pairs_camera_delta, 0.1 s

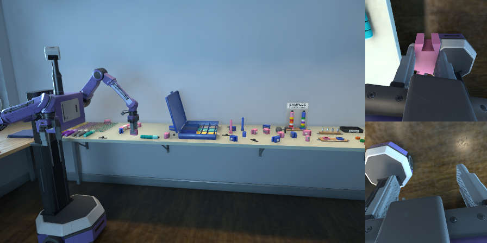R -697 101 1337, 3 97 23, -21 23 -95, 94. L -389 65 2008, 3 97 24, -38 23 -90, 34. Base. Camera 641, -3 -97 -23

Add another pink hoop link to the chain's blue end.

R: position x=+0 y=+0 z=+0 | L: position x=-17 y=-6 z=+27 rotation rx=+0.1 ry=+3.4 rz=+0.8 grip=-34 | base forward=+0 left=+0 turn_left=+0.0
